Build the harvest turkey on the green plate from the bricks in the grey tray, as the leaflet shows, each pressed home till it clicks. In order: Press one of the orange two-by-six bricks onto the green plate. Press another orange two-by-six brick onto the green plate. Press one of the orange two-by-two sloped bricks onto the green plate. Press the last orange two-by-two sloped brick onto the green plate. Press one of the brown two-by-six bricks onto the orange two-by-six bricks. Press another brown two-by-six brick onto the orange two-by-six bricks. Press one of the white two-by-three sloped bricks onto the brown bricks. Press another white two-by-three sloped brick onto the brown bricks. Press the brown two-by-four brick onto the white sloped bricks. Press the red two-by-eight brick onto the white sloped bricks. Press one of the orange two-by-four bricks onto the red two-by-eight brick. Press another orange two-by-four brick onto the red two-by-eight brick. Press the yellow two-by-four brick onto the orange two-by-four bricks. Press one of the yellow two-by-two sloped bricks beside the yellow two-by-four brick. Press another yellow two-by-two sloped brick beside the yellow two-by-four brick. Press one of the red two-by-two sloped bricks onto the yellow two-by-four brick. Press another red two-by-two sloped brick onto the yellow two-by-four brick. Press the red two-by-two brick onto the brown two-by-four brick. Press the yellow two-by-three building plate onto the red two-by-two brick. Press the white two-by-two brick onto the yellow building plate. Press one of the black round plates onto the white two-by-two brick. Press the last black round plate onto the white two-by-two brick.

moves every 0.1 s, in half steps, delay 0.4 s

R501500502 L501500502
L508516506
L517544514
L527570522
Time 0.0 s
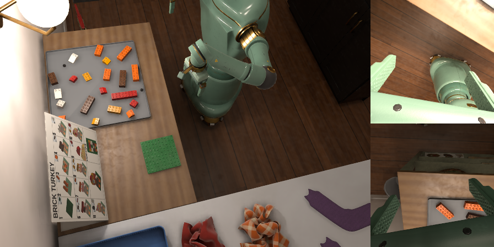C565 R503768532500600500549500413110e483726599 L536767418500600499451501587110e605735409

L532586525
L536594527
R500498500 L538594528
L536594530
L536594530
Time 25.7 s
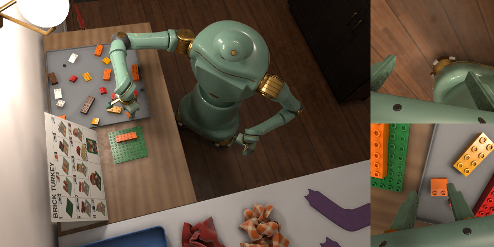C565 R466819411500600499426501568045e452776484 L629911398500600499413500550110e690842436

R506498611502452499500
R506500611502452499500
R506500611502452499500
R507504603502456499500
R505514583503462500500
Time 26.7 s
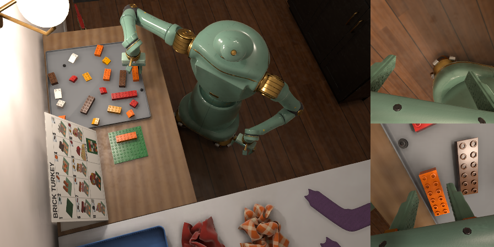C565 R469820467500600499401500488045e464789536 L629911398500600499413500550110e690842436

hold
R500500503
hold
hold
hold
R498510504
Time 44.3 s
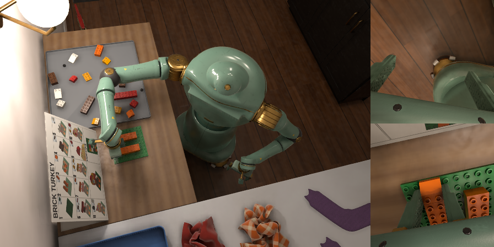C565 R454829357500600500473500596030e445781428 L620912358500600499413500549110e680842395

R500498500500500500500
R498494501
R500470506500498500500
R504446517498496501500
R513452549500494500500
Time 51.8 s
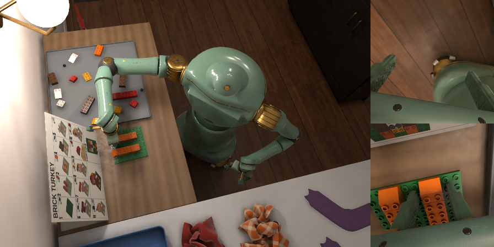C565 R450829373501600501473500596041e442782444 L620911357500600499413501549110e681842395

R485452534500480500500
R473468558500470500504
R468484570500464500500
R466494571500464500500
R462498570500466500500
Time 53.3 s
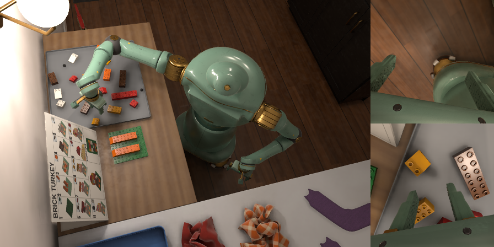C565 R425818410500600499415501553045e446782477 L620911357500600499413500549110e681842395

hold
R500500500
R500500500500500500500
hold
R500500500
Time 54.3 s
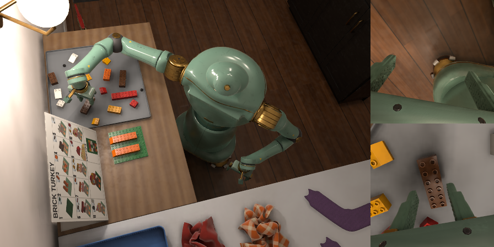C565 R414822418500600500406500533045e447784480 L620911357500600499413501549110e681842395

R500510500
hold
R500500500
R501500502498500501460
R501498502500500500460
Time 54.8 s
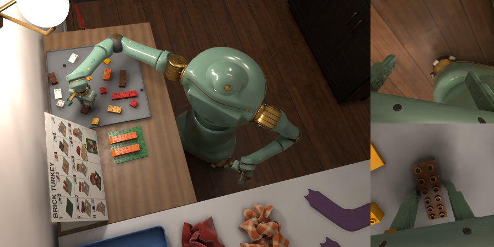C565 R413829419500600500406500533045e447785481 L620911357500600499413501549110e681842395

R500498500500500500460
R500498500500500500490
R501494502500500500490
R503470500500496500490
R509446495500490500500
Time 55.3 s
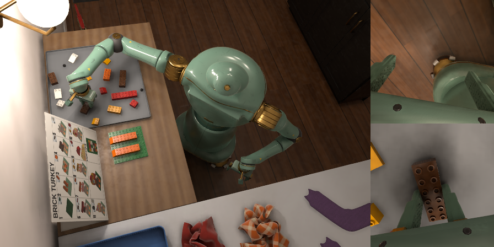C565 R413829419500600500406500533030e447785481 L620911357500600499413501549110e681842395

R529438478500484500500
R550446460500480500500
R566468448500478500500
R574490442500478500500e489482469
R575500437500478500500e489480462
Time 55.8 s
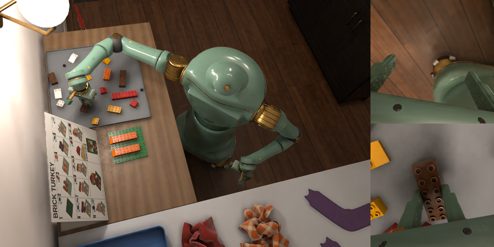C565 R415821417500600500404500528031e446783479 L620911357500600499413501549110e681842395

R574502433499478498500e488480452
R570504429500476497500
R567504424499476498500
R562504422499478498500
R557504419499478498500
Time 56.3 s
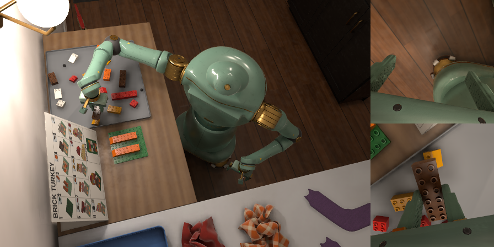C565 R433816402499600500400499507030e444778469 L620912357500600499413501549110e680842395

R553506415499478498500
R550508417497478500500
R542514432497482500500
R530520453500486500500
R516514476
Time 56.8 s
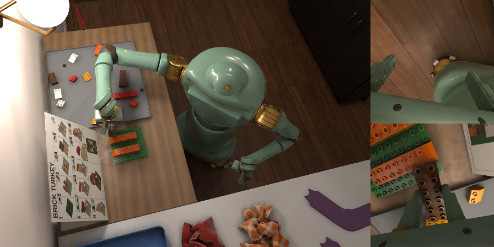C565 R450817380500600501401500485030e442774448 L620911357500600499413501549110e681842395

R505506493497498500500
hold
hold
R498508501
R500516503502500499500
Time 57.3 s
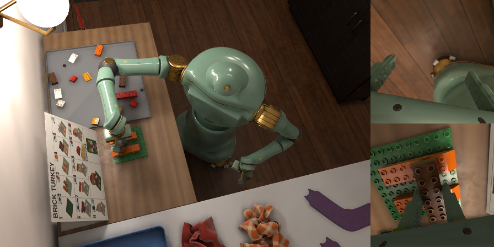C565 R459821367500600501404500473030e444774437 L620912357500600499413501549110e681842395

R498512501
R497504500
R500502500
R504502502
R503502503
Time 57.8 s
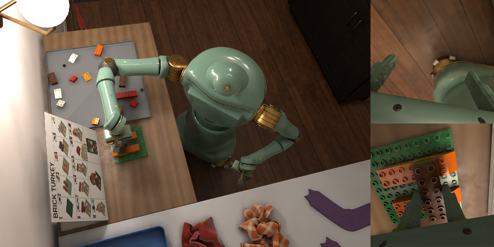C565 R458823367501600500404501473030e443776437 L620911357500600499413501549110e681842395

R500502503
hold
R498504501
R500508500
R500514500
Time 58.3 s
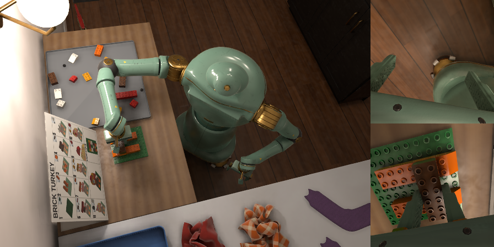C565 R458823367501600500404501473030e443776437 L620911357500600499413500549110e681842395

R498518501
R498524501
R498530501
R498530501
R498530501
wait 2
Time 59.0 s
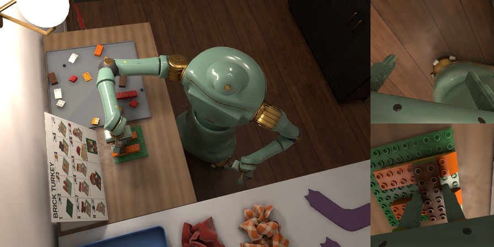C565 R458824367500600499404500473030e443777437 L620911358500600499413500549110e681842395

R498514501
R498502501502500499514
R498498501502500499511
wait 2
R501494502
R501470507
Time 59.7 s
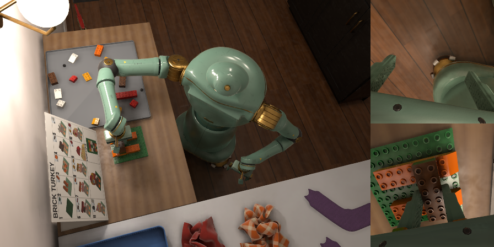C565 R458824367501600500404501473044e443777437 L620912357500600499413501549110e681842395

R500446521500502503500
R496454556500506503500
R493476590500508500504
R492494607502508499500
R495502610502508499500
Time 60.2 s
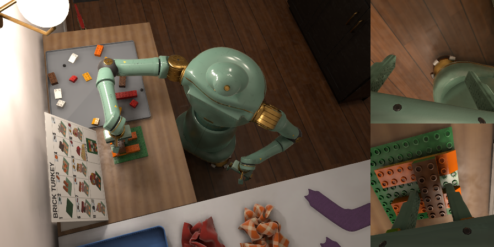C565 R458820368501600500404501473041e443774439 L620911357500600499413501549110e681842395

R495506610502508499500
R493506612502508499500
R493506612502508499500
R493506612503508500500
R493504612503510500500
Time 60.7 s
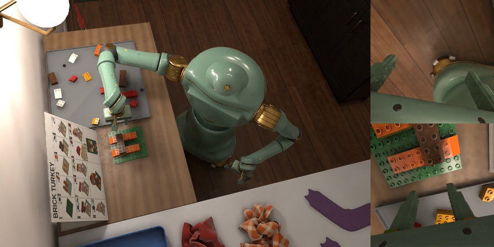C565 R457815394500600499402500480045e443777466 L620911357500600499413500549110e681842395

R493506612502510499500
R495506610502508499500
R495506610503508500500e577518592
R492508610503508500500e592496598
R492508607503508500500e601482590
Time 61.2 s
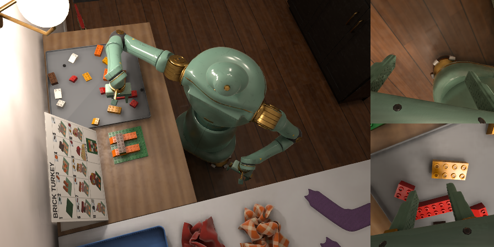C565 R454817424500600499401500488045e454789494 L620911357500600499413500549110e681842395

R496514590503508500500
R495522565503506500500
R496516535
hold
hold
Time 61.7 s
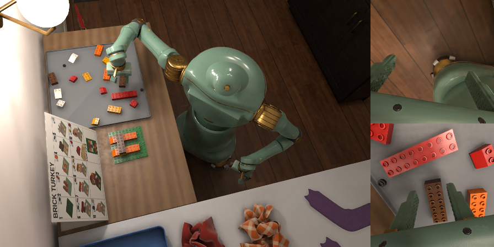C565 R453819453500600499400500496045e478790518 L620911358500600499413500549110e681842395

hold
R501508502500502500500
R503520500
R500528500
R500530500
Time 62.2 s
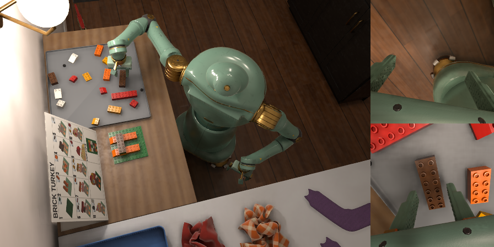C565 R452822460500600500400500498045e483790520 L620911357500600499413501549110e681842395

R500522500
R500510500
R500504500
hold
hold
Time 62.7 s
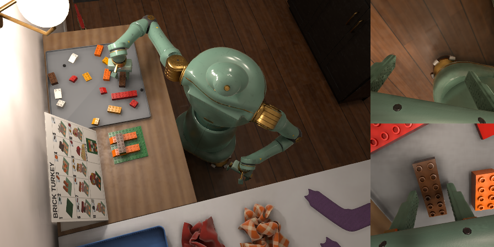C565 R452828460500600500400500499045e484793521 L620911357500600499413501549110e681842395

R501498502500500500460
R501498502500500500460
R500500500500500500467
R500500500
R500494500
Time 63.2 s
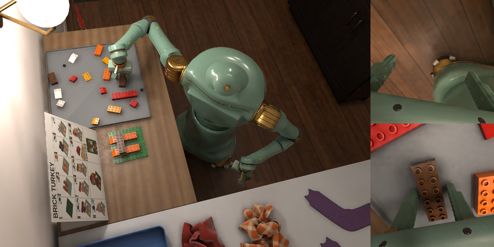C565 R452829460500600500400500499045e484793521 L620911357500600499413501549110e681842395

R502468499500498500500e489490494
R504442489
R510436462500496500500e455460475
R518446432500494500500
R524470411500492500500
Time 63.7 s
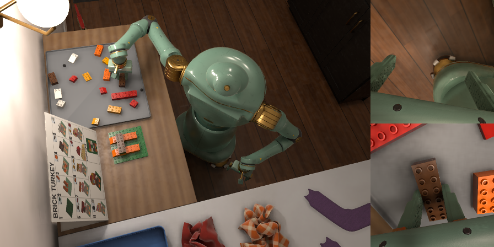C565 R452826459500600500400500498030e483792521 L620911357500600499413501549110e681842395

R524490400499492498500
R525498397499494498500
R527500397500494500500
R527500397498492501500
R526500396497492500500
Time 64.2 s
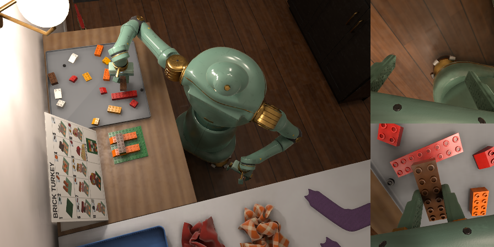C565 R457815441500600501400500493030e464786507 L620911357500600499413501549110e681842395

R525502397499494498500
R526502396499494498500e460484386
R526500396498492501500
R527498397498492501500
R527502397497494500500
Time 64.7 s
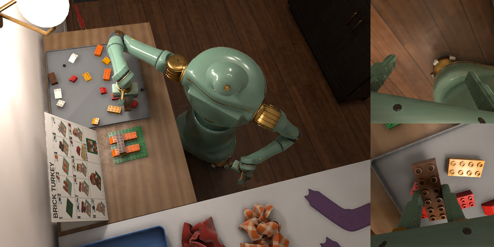C565 R464815412500600501401500486030e446784478 L620911357500600499413501549110e681842395

R525502397497494500500
R525502397498494501500
R527502397498494501500
R527502397497492500500
R524504400497492500500
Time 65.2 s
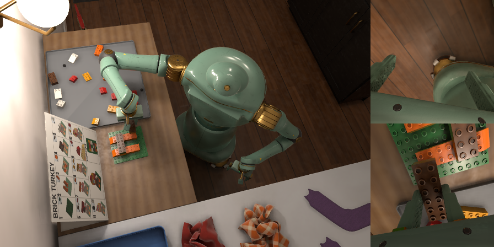C565 R471816384500600501402500480030e442780447 L620911357500600499413501549110e681842395

R520512416498494501500
R516520439498496501500
R508514469
R502504490
hold
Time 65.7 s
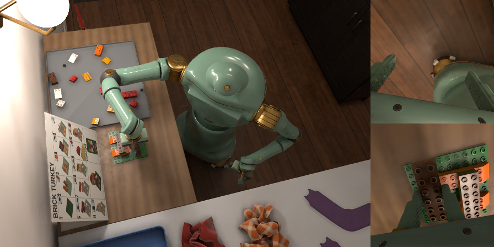C565 R477817357500600501404500473030e448778421 L620912357500600499413501549110e681842395

hold
B499499500
B494494500
B485485500
B476478500
B472475500
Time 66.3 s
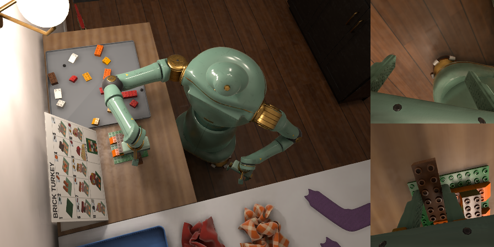C565 R478819353500600500404500473030e449779418 L620912357500600499413500549110e680842395

B475477500
B483484500
hold
hold
R502500499
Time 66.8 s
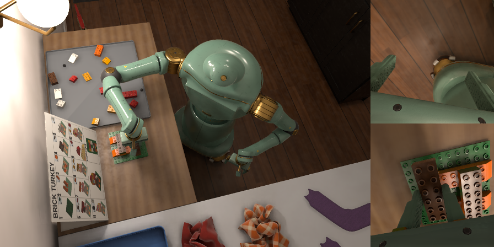C565 R475819368500600500404500473030e446779433 L617911372500600499413501549110e677842411

hold
hold
hold
R500510500
R500518500
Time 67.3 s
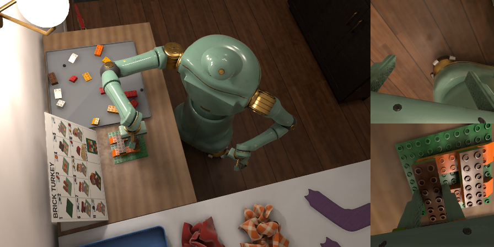C565 R474819372500600500404500473030e445779436 L616912376500600499413501549110e676842413

R500518500
R500512500
R498504501
R498502501
R501502502
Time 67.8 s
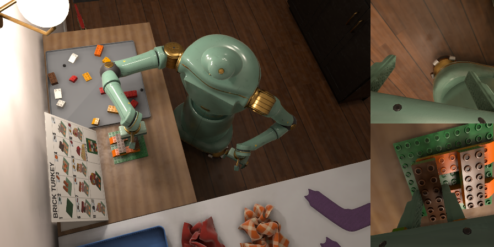C565 R474822371500600500404500473030e445781436 L616911376500600499413501549110e676842413

R503502500
R503502503
hold
R500504503
R500504500
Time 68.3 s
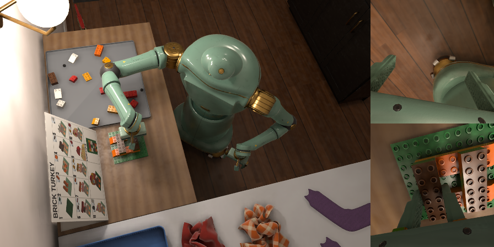C565 R474823371500600500404500473030e445782436 L616911376500600499413501549110e676842413

R500508500500500500500
R500514500
R500518500
R500524500
R500530500
R500530500
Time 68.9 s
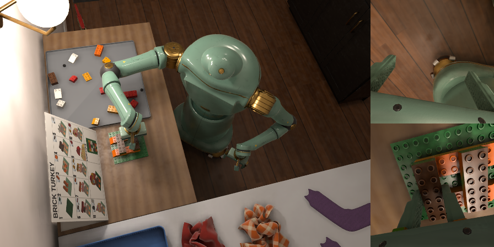C565 R474823372500600500404500473030e444782436 L616911376500600499413500549110e676842413

hold
hold
R500514500
R500502500502500499514
R500498500502500499511
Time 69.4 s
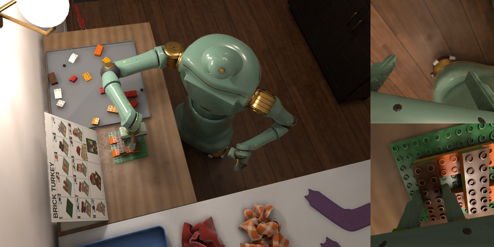C565 R474824372500600499404499473030e444783436 L616911376500600499413500549110e676842413

hold
hold
R500494503500502500500
R497470505500506500500
R491448513500512500505
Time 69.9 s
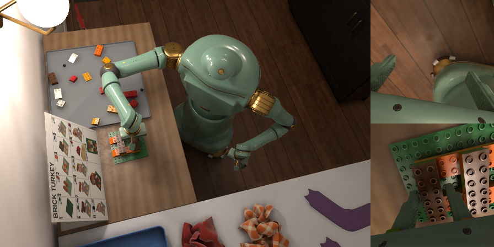C565 R474824371500600500404500473041e444782436 L616911376500600499413500549110e676842413

R472454540500526500500
R450472567501540502508
R440488581502546499500
R440498584502548499508
R438504585501548502500
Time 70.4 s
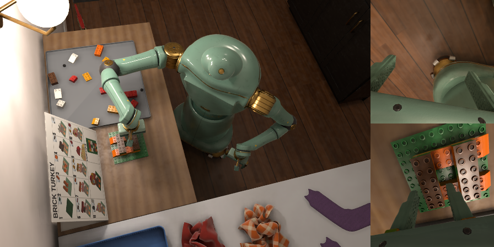C565 R471816376500600500401500484046e443778440 L616912375500600499413500549110e676842413

R437504583501546502503
R438502585502546499500
R438502585502548499500
R438504585501548502500
R438504585501546502500
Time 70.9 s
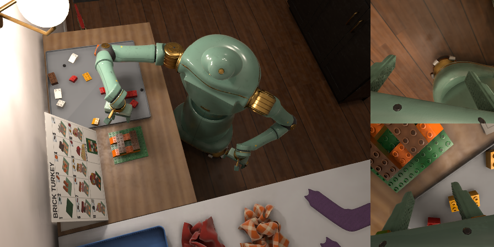C565 R454815398500600500404500528062e437780465 L616911376500600499413500549110e676842413

R438502585502546499500
R437502583502548499500
R439504582501546502500
R438504585501546502500
R438502585501548502500
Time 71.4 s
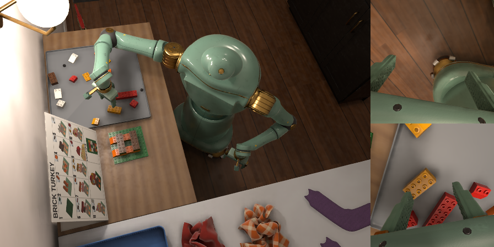C565 R437816421501600500426501567062e439783490 L616911376500600499413500549110e676842413

R437502583503548500500
R437504583503546500500
R437504583500546500500
R437502583501546502500
R440502584501546502500
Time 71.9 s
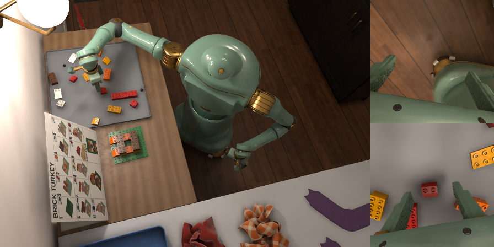C565 R420816444501600500463500593062e446785507 L616911376500600499413500549110e676842413

R440504584501548502500
R437504583501548502500e514484517
R437504583501546502500
R440506581501544502500
R450514564501538502500
